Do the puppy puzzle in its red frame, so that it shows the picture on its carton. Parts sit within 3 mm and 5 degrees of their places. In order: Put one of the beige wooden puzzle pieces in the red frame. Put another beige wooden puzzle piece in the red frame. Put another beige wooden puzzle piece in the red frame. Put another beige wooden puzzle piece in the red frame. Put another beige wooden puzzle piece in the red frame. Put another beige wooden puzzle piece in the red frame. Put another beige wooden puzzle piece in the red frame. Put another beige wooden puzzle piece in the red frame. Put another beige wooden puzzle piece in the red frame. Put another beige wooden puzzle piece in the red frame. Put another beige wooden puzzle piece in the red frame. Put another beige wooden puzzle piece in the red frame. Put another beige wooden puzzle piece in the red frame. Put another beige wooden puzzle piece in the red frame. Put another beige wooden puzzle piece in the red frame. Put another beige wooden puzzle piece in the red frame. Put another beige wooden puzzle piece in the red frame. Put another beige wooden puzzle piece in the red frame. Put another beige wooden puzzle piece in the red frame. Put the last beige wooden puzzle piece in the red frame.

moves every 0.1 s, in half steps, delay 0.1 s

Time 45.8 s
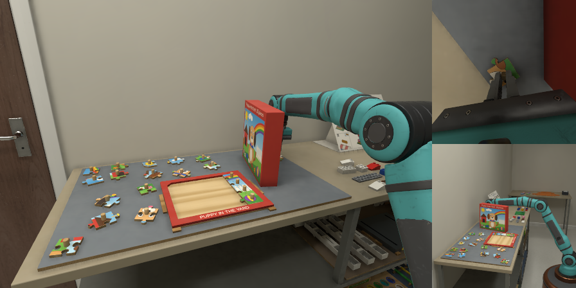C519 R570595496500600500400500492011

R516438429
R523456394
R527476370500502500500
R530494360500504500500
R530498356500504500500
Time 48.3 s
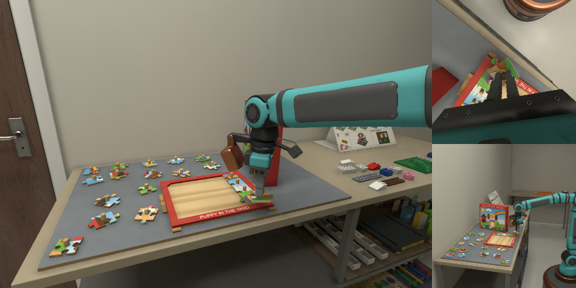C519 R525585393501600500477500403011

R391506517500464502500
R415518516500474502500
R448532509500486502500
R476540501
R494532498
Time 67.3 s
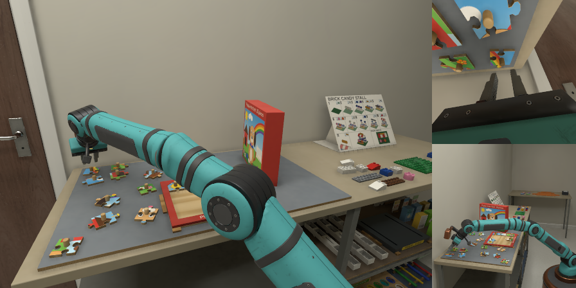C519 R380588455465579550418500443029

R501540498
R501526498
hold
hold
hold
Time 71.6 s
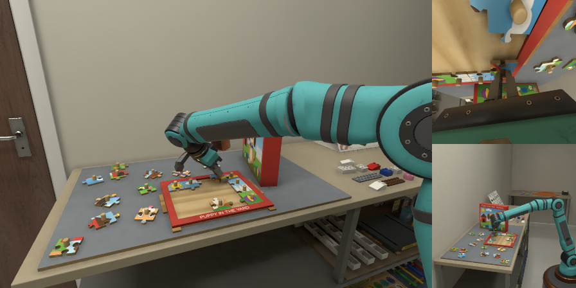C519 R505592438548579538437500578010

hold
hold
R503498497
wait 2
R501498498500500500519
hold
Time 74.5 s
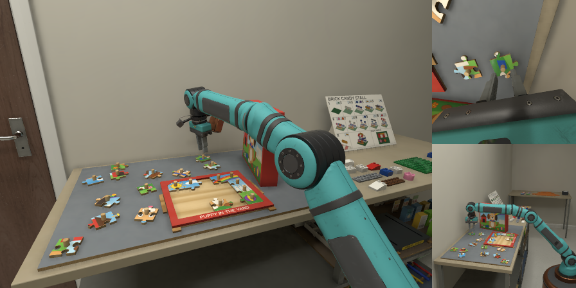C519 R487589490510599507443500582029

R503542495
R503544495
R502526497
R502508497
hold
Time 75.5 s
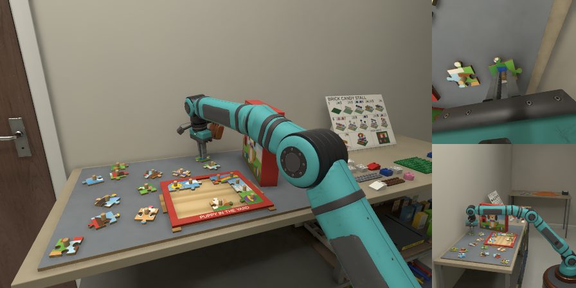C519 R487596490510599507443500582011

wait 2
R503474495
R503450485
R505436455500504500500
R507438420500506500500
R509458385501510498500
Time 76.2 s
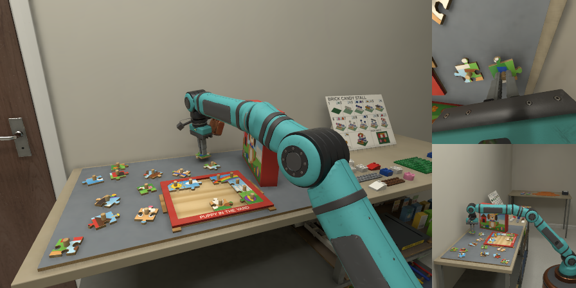C519 R487589486510599506444500583011

R510476362500512500500
R510494352500514500500
R509496348500514500500
R510496348500516500500
R511496348500514500500
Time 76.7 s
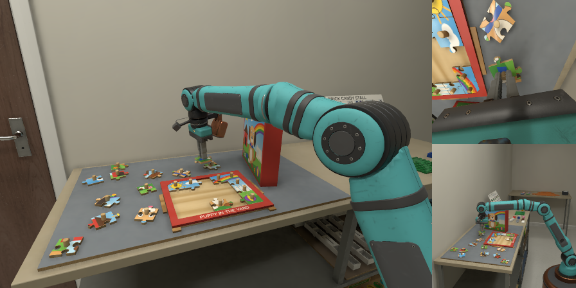C519 R489585454511599506452499588011

R511496350497514501500
R510496349497514501500
R509496349497514501500
R511496350500514500500
R510496355500514500500
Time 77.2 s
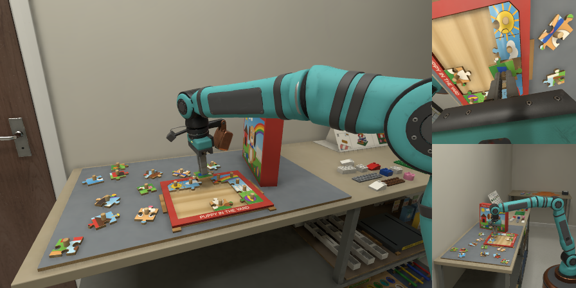C519 R491585420511599505463500593011

R510498364498514499500
R507506386498512499500
R507516411498508499500
R504530447
R504540474
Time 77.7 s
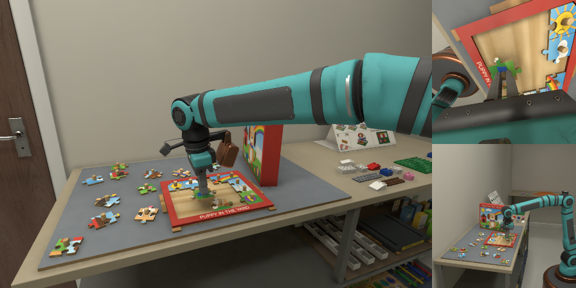C519 R493587393512599504471500596011

R502532492
hold
hold
hold
R501498498
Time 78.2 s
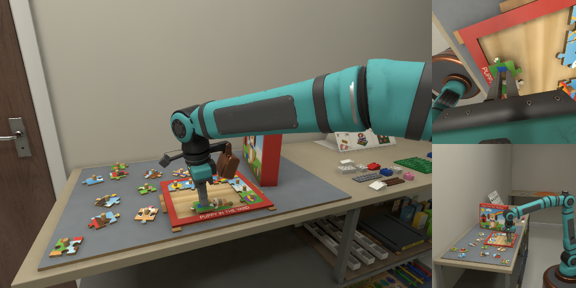C519 R493593392512599503471500596011

R499502498
R499508498
R501514498
hold
R502504499
hold
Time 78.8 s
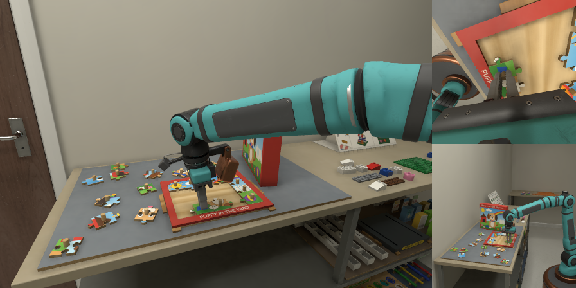C519 R492595392512599503471500596011

R501498498
hold
hold
hold
R502498499500502500518
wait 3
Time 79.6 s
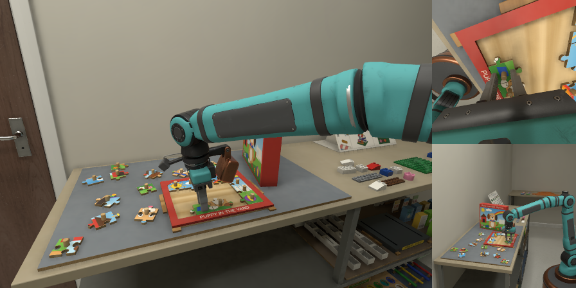C519 R492595392512599503472500596029

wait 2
R499474498
R489454495
R459454490499498502500
R425474485498496506500
R392492479498496506500
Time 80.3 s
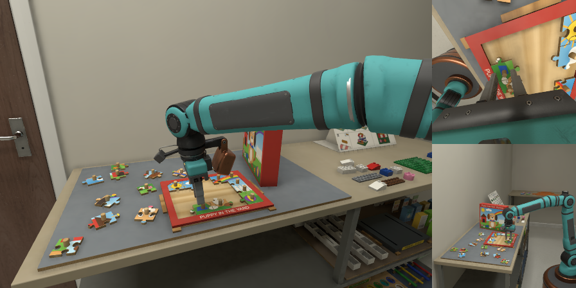C519 R486589390511599503471500596029

R375496473498496508500
R368496472498496508500
R368498473498496508500
R366498474499496508500
R366498473499496510500
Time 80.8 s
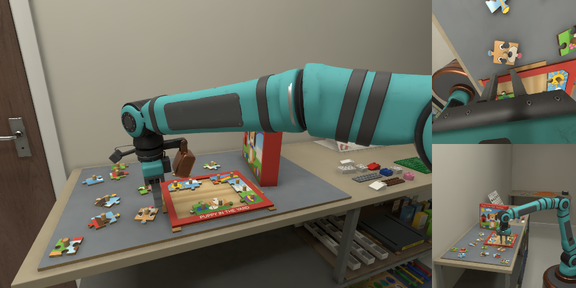C519 R456589385506600502468500595029

R372496474497498509500
R379498476497498508500
R397500479498498506500
R419500482498498506500
R453498488
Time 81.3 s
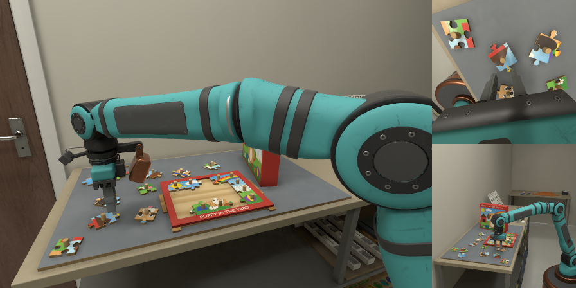C519 R430589380501600500466500594029

hold
hold
hold
hold
R501522498
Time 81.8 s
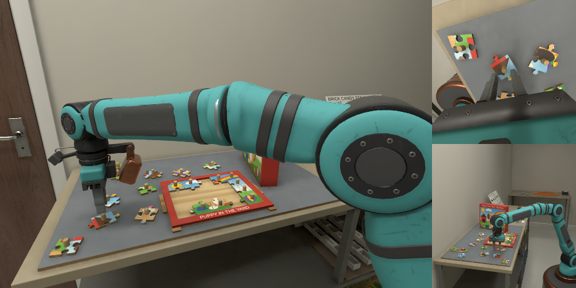C519 R427589379500600500466500594029

R501542498
R501544498
R503526499
R503508499
hold
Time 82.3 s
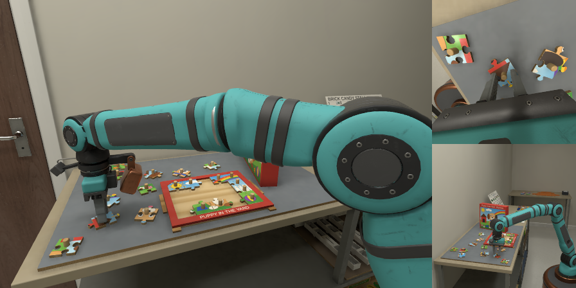C519 R427596379500600500466500594029

hold
R501498498500498500472
hold
hold
hold
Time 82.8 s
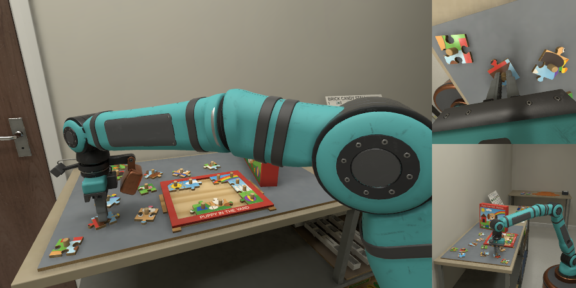C519 R427597379500600500466500594011

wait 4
R506474500
R512450507502498501500
R537434522502478501500
R562440540500454500500
R590460561500430500500
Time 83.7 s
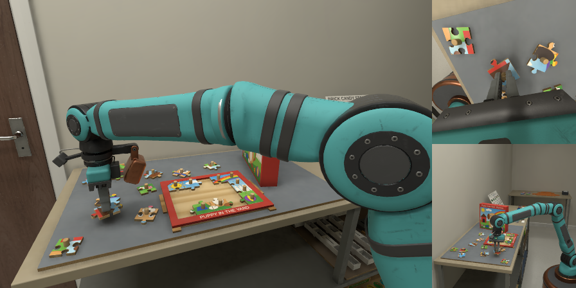C519 R432588383500600500454500589011

R608480574500414500500
R618492583500404500500
R621496584500402500500
R615496580500408500500
R605498571503416501500
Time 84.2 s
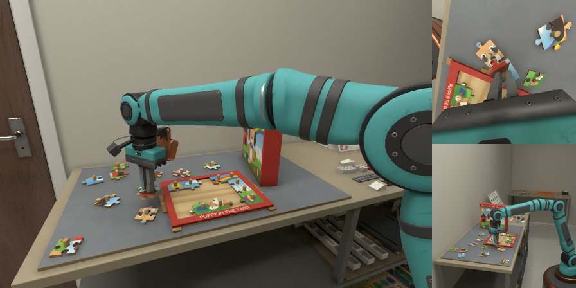C519 R458585402500600499407500536011

R585506559502430499500
R567516545502446500500
R542532527502468500500
R523540511
R508530502500496500500
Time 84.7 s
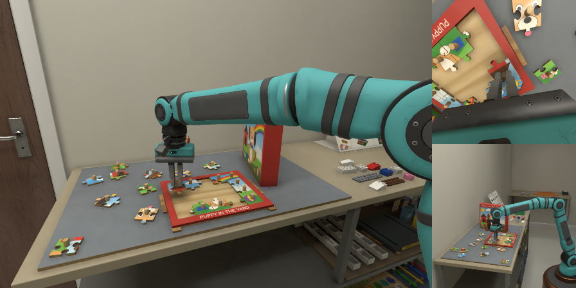C519 R471591411500600500400500499011

R502514498
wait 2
R502496498
hold
R502498498
R502502498
R502508498
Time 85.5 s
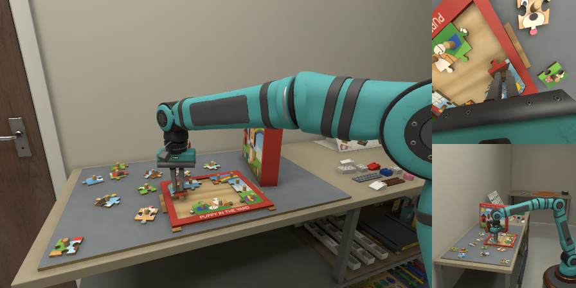C519 R471593411500600500400500499011

R502514498
hold
R502504498
hold
hold
R502498498502502500518
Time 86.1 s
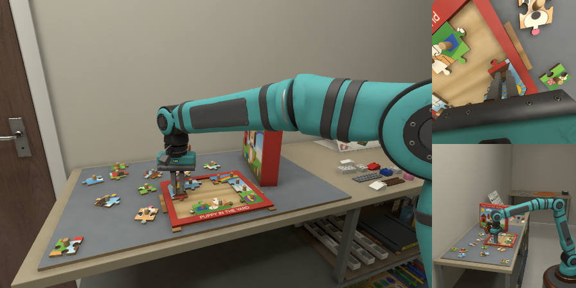C519 R471595411500600500400500499011

hold
hold
hold
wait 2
R500474500
R492454502500498500500
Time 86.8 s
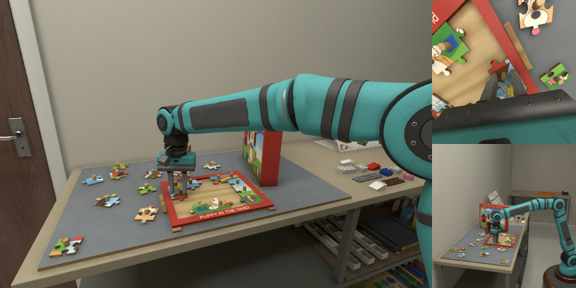C519 R471595411500600500400500500029

R460454512500496500500
R424474524500494500500
R395492535500492500500
R389496539500490500500
R399496532500492500500
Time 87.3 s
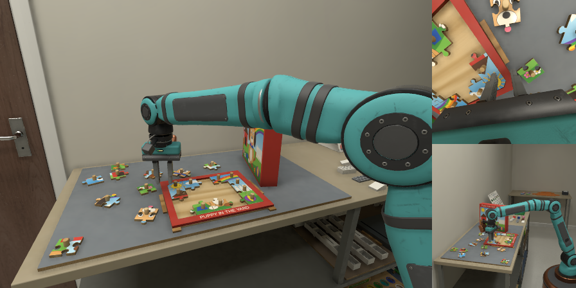C519 R455589417500600500400500495029

R418498526500494502500
R451498515500496502500
hold
hold
hold
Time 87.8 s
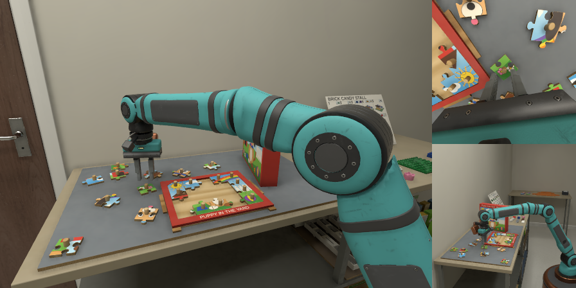C519 R443589421500600500400500491029

hold
R500522498
R500542498
R500544498
R502526500
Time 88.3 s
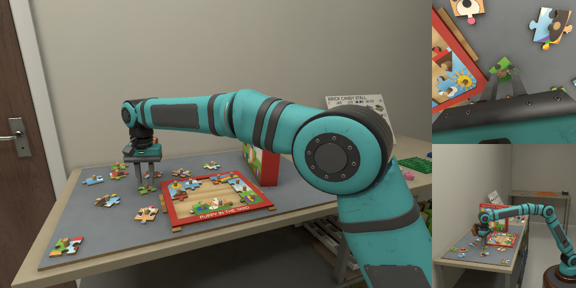C519 R443595421500600500400500491029

hold
hold
hold
R500496498500500500472
hold
hold
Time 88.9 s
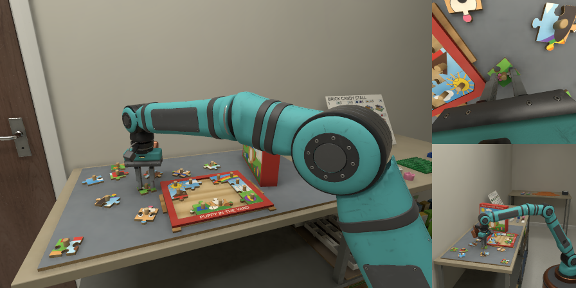C519 R443597421500600500400500491014

hold
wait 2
R506474495
R509452491500496500500
R517444483500478500500
R524454478500454500500
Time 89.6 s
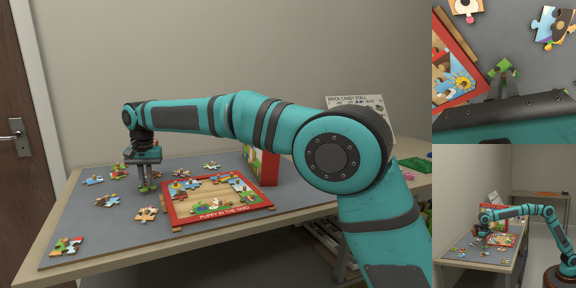C519 R444592420500600500401500490011

R532466470500430500500
R541470464500414500500
R544480458500402500500
R547488457500398500500
R546496457500396500500
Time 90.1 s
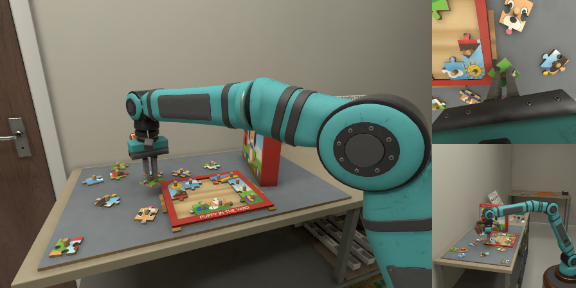C519 R452585413500600500425500434011

R547496457499394501500
R548496457498394501500
R548496456500394500500
R546496456500394500500
R546496455500394500500
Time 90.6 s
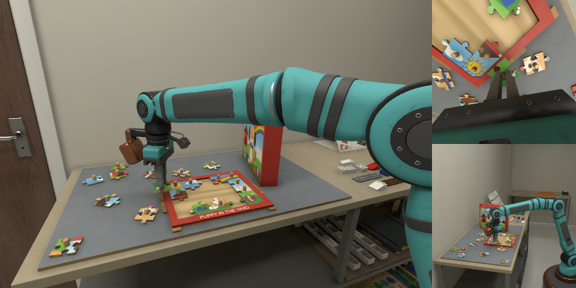C519 R462585403500600500499500400011

R547498457500394500500
R548496456500394500500
R547496457500396500500
R545496458498400499500
R541500462499408499500
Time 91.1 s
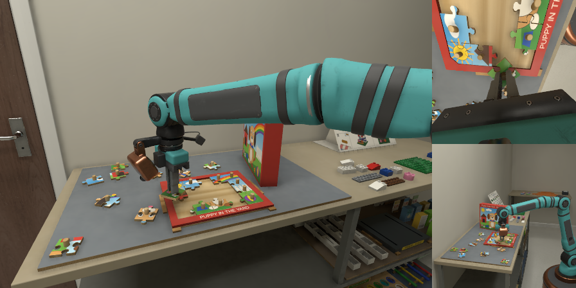C519 R473585394500600500574501432011

R535504467499420498500
R531508473500434500500
R524512479500450500500
R516528485500470500500
R510538492500486500500
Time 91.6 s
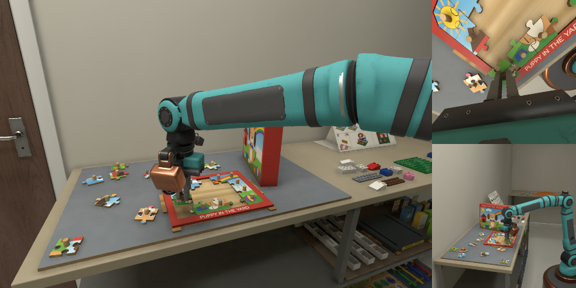C519 R480588388500600500598500481011

R505532495
hold
R502500498
hold
hold
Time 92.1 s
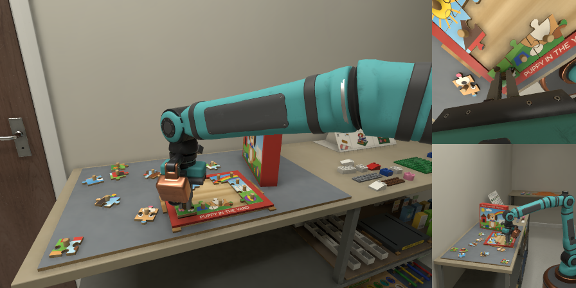C519 R480593387500600500599500485011

R502500500
R502502500
R502508500
R502512498
R502510498
R502506498
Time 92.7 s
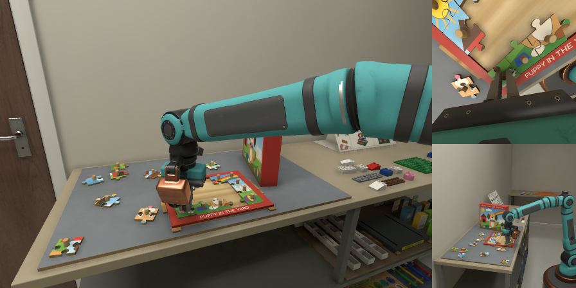C519 R480595387500600500599500484011

hold
hold
R502498498500500500518
hold
hold
hold
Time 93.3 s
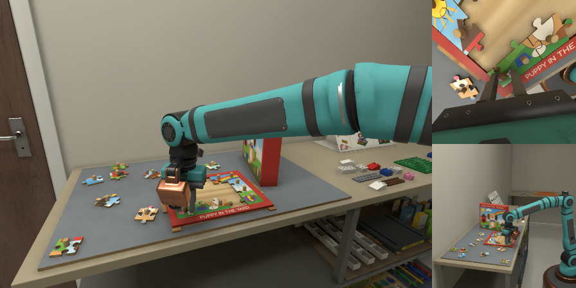C519 R480596387500600500599500484029

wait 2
R500474498
R491454497
R461454498
R428474495500502500500
R402492495
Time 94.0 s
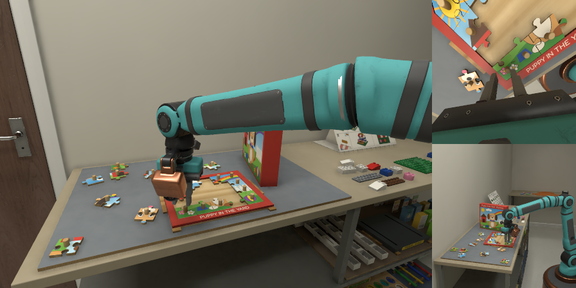C519 R474589387500600500599500484029

R396496494500502500500
R406496495
R422498495500502502500
R455498496
hold
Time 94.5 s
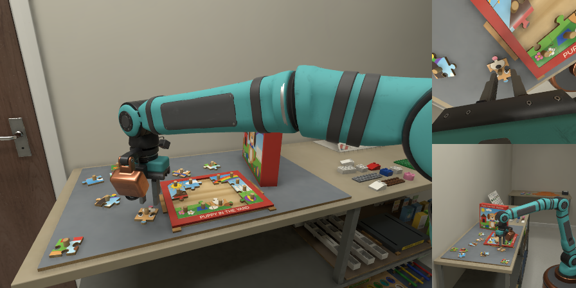C519 R454589386500600500598500483029

R500496498
hold
hold
R502522498
R502542498
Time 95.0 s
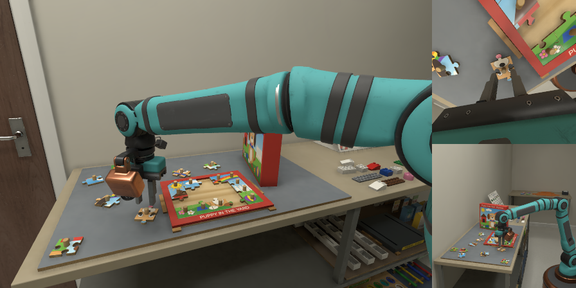C519 R454590386500600500598500483029

R502544498
R500526498
R502508498
hold
hold
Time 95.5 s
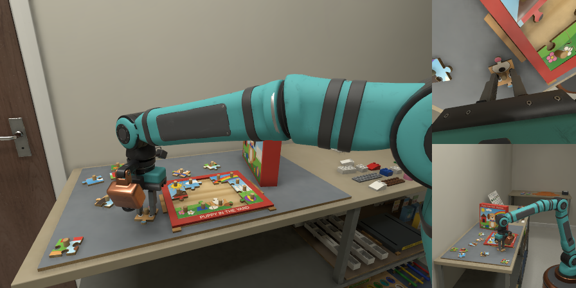C519 R453597386500600500598500483029

R502496500500500500472
hold
hold
R502498498
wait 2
R504474499
R509452505500504500500
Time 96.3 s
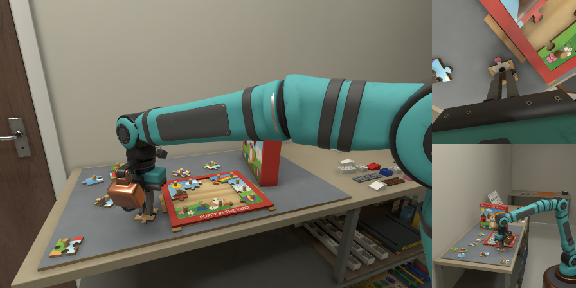C519 R453596386500600500598500483011

R521442513500524500500
R532450521500550500500
R544464531500576500500
R550474538500594500500
R556484544500604500500
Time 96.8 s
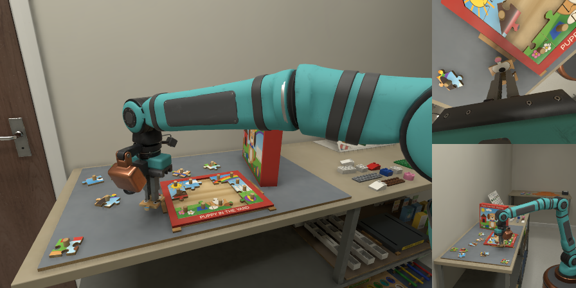C519 R459586391500600500587500450011

R559492544502610499500
R560496545501612499500
R560496543501612498500
R561496544500612500500
R560496545502612501500
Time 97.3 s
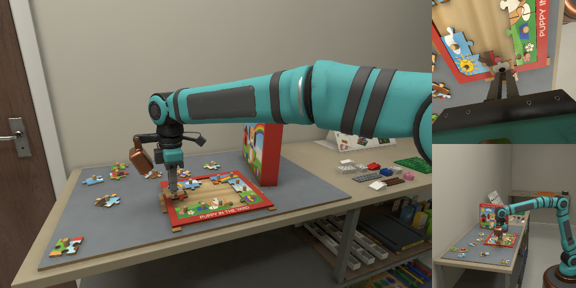C519 R472585401500600499518499402011

R560496545502612500500
R560498545502612500500
R560498544500610500500
R558498543500608500500
R552498541502600499500
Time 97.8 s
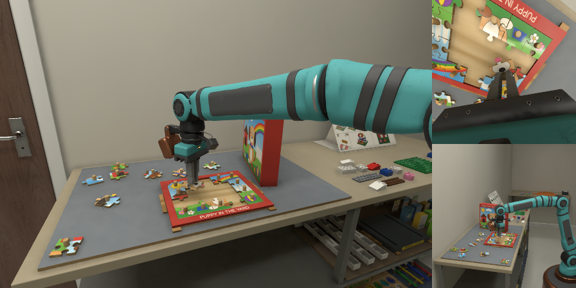C519 R486585412499600499435499424011

R546502536501588499500
R538506529501572498500
R532514521500556500500
R521528512500534500500
R513538506
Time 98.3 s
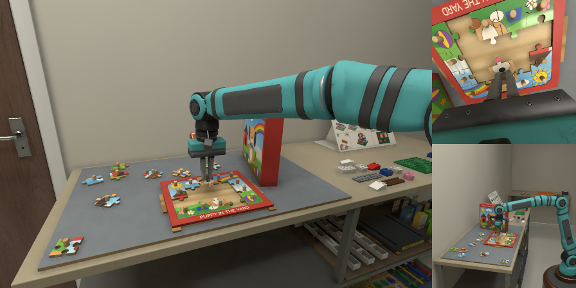C519 R495588420500600500403500475011

R506530501
R502514498
hold
hold
hold
